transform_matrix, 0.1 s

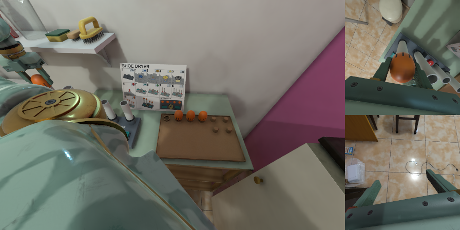R -203 -455 516, -41 -42 -81, -84 51 16, 110. L -42 802 1082, -1 0 -100, 92 -38 -1, 52. Base. Head 50 49. Camera 108 59 1392, 43 50 -75, 76 -65 0
right matrix: -0.343 -0.844 -0.412 -0.203 -0.749 0.511 -0.422 -0.455 0.567 0.164 -0.807 0.516; gripper: 0.110
left matrix: 0.381 0.924 -0.006 -0.042 0.924 -0.381 0.003 0.802 0.000 -0.006 -1.000 1.082; gripper: 0.052
base: 0.000 0.000 0.000
head: 0.867 0.851

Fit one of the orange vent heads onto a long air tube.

left matrix: 0.381 0.924 0.000 -0.041 0.924 -0.381 0.009 0.802 0.008 -0.004 -1.000 1.081; gripper: 0.068
